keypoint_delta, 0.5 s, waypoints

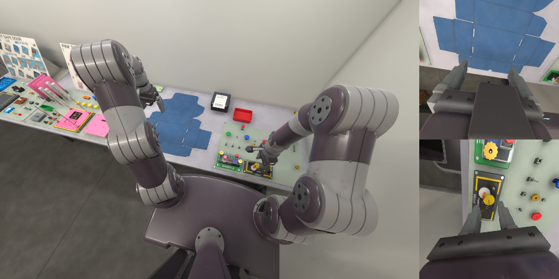R 259 671 252, 0 100 -1, -10 1 99, 39. L -288 540 495, 0 100 0, 97 0 -24, 94. Base. Camera 753, 0 87 50, 100 0 0

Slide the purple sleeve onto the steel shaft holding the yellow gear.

R574501540501500499501501499 L500500501500501499500501499 B500500500
